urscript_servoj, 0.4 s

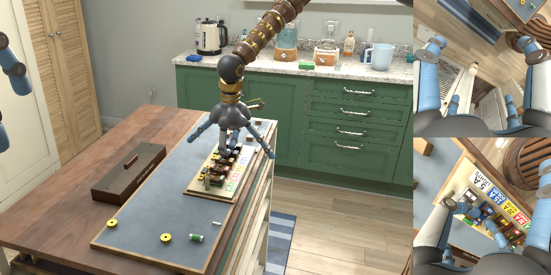R joints 49 80 -127 111 65 -60 -25, 543 -232 60, 0 0 -100, -10 99 0, 18, tips 0 -18 163, 140 0 162, 0 20 163, -144 0 159. L joints -19 101 81 112 -104 -94 -5, 522 552 511, 0 0 -100, 0 -100 0, 195, tips 0 110 179, 110 0 179, 0 -110 179, -110 0 179. Torso joints 566. Base. Camera 92 719 664, 44 -77 -46, -87 -48 -2
servoj([0.8633, 1.4030, -2.2134, 1.9319, 1.1368, -1.0530, -0.4343]) # right
rq_move(231) # right
set_thumb([0.000, -0.018, 0.163]) # right
set_index([0.140, 0.000, 0.162]) # right
set_middle([0.000, 0.020, 0.163]) # right
set_ring([-0.144, 0.000, 0.159]) # right
servoj([-0.3254, 1.7673, 1.4154, 1.9524, -1.8086, -1.6382, -0.0799]) # left
rq_move(0) # left
set_thumb([0.000, 0.110, 0.179]) # left
set_index([0.110, 0.000, 0.179]) # left
set_middle([0.000, -0.110, 0.179]) # left
set_ring([-0.110, 0.000, 0.179]) # left
set_torso([0.566])
set_base([0.000, 0.000, 0.0000])

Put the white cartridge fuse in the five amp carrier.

servoj([0.8641, 1.4059, -2.2111, 1.9351, 1.1393, -1.0549, -0.4341]) # right
rq_move(233) # right
set_thumb([0.000, -0.019, 0.163]) # right
set_index([0.146, 0.000, 0.158]) # right
set_middle([0.000, 0.019, 0.163]) # right
set_ring([-0.146, 0.000, 0.157]) # right
set_base([0.000, 0.000, -0.0004])
